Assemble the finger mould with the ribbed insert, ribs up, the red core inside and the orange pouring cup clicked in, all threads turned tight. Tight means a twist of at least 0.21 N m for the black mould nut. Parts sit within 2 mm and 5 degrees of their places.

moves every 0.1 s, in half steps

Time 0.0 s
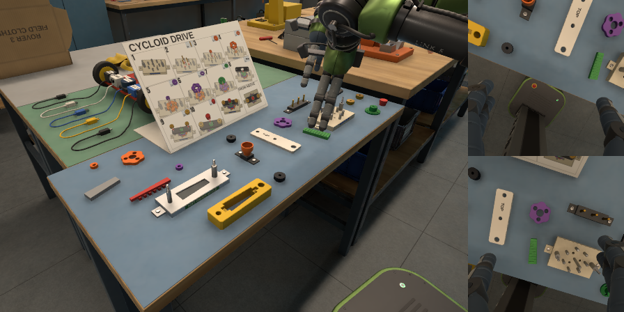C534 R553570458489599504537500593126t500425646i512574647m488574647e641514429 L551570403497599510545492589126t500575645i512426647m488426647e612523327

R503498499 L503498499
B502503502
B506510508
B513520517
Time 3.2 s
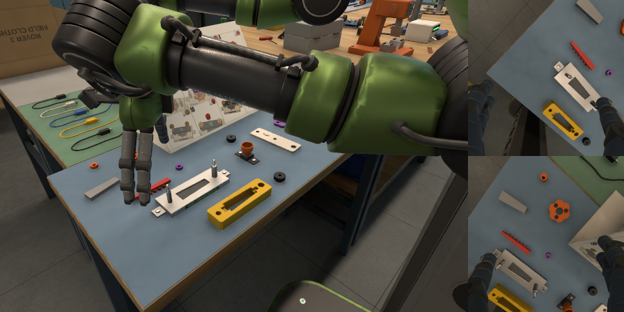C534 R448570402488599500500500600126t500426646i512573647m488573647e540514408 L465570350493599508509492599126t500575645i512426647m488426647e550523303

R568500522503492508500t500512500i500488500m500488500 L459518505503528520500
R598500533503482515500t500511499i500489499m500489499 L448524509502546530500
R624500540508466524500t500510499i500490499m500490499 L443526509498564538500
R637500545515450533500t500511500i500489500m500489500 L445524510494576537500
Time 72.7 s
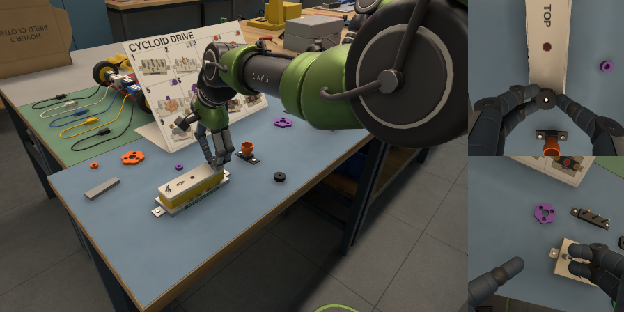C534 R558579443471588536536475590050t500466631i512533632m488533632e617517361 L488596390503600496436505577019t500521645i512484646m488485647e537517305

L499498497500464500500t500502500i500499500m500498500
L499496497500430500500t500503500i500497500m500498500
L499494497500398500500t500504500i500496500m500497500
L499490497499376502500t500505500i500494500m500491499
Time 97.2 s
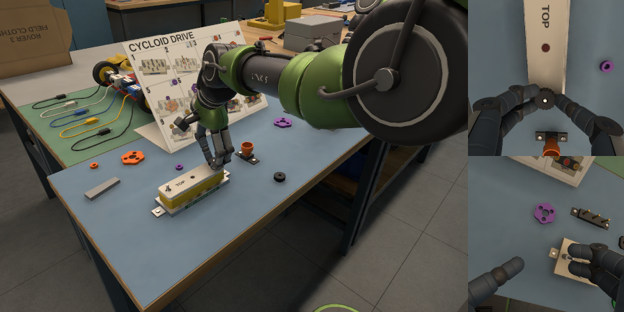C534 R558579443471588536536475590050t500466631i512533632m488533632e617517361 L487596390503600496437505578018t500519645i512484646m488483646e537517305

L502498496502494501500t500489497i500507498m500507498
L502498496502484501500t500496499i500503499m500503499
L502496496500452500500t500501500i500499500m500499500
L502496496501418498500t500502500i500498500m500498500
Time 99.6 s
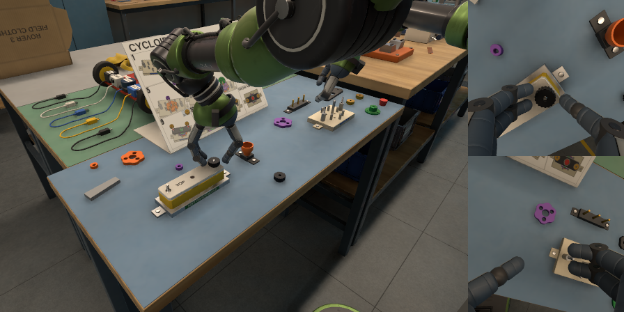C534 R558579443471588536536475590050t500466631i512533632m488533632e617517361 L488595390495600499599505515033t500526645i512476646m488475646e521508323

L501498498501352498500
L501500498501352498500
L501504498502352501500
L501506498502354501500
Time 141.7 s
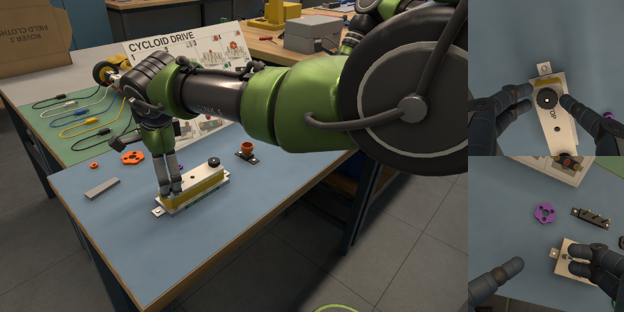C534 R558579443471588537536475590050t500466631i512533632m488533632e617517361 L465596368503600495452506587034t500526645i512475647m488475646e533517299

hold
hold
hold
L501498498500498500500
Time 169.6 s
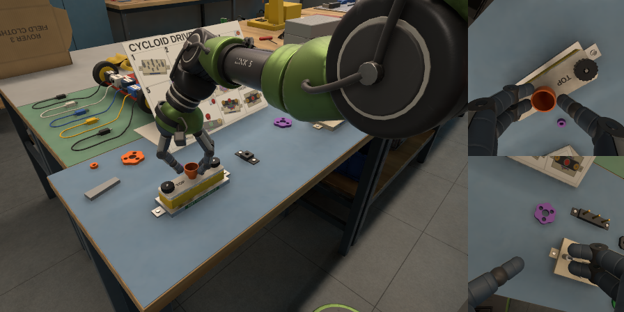C534 R558579443471588536536475590050t500466631i512533632m488533632e617517361 L475593378508600503401508494031t500523645i512476647m488475647e534516307

Lt500509500i500492500m500492500
Lt500509500i500493500
hold
Li500497500
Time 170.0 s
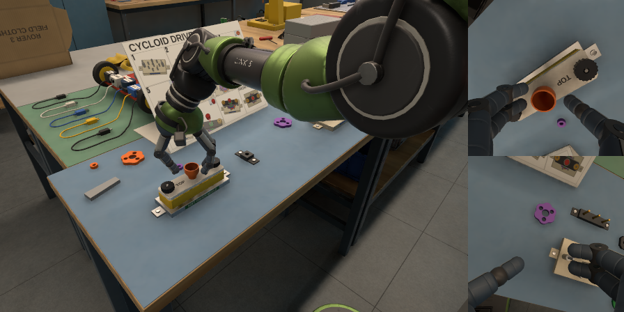C534 R558579443471588536536475590050t500466631i512533632m488533632e617517361 L475593378508600503401508494047t500532645i512469647m488468647e534516307

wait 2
L501498498
L501490498
L501476498
L499460493503498506500
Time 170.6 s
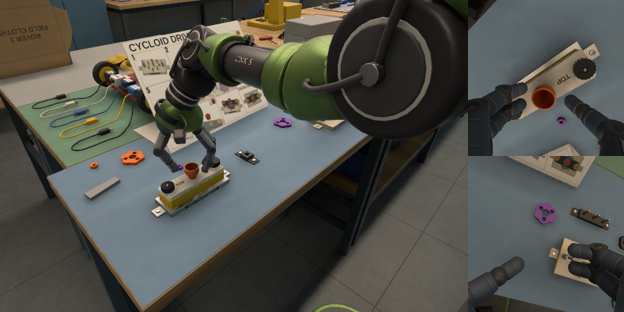C534 R558579443471588536536475590050t500466631i512533632m488533632e617517361 L475591378508600503401508494048t500533645i512468647m488468647e534516307

L495444484511498517500
L487430468517492527500
L478414452522486536500
L472408442528480542500
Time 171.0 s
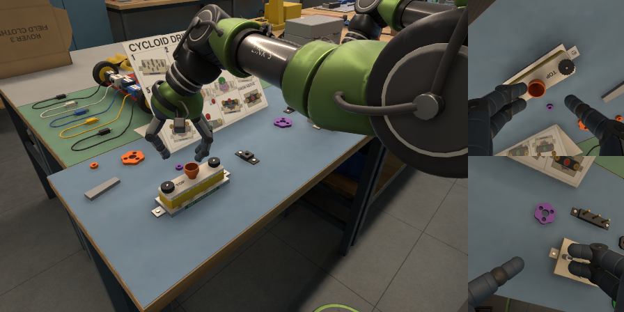C534 R558579443471588536536475590050t500466631i512533632m488533632e617517361 L472580374492599512401494489048t500533645i512468647m488468647e540518298

L472410442537480546500
L477426449540484544500
L482444461533490536500
L488464476522496523500
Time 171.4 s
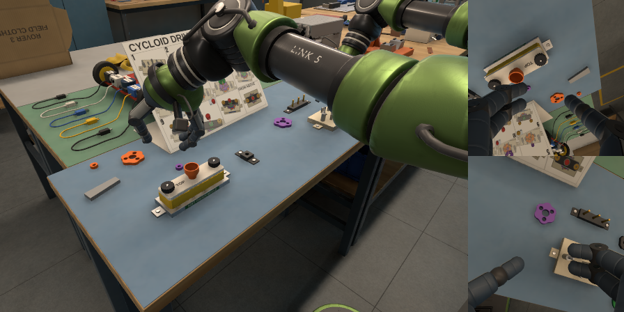C534 R558579443471588537536475590050t500466631i512533632m488533632e617517361 L468568367470590530406476477048t500533645i512468647m488468647e549519284

L493482487511498513500
hold
L501498498
hold
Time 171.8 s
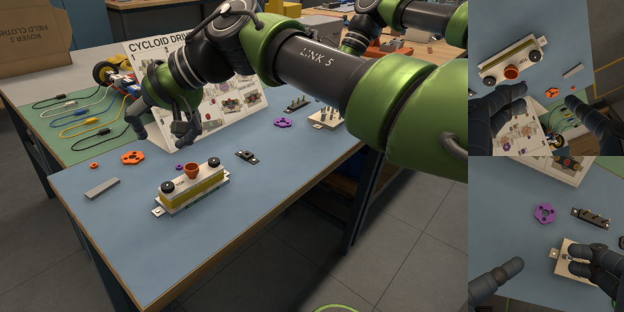C534 R558579443471588536536475590050t500466631i512533632m488533632e617517361 L467566366466588533407473476048t500533645i512468647m488468647e551518281

hold
hold
hold
hold
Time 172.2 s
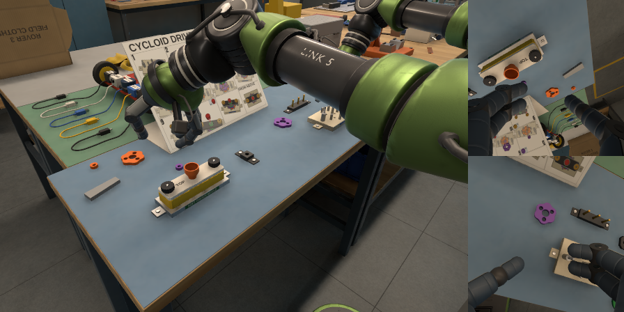C534 R558579443471588536536475590050t500466631i512533632m488533632e617517361 L467566366466588533407473476048t500533645i512468647m488468647e551518281

L503500499
hold
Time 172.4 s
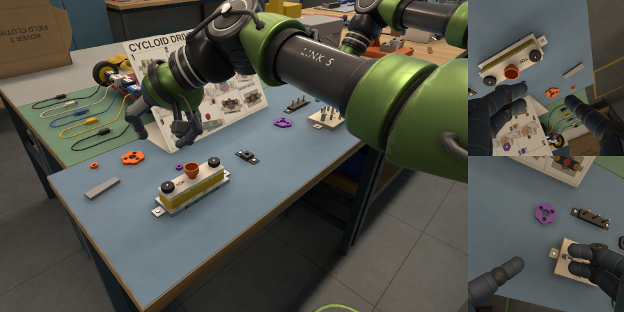C534 R558579443471588536536475590050t500466631i512533632m488533632e617517361 L467566366466588533407473476048t500533645i512468647m488468647e551518281

hold
hold
hold
hold
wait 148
done
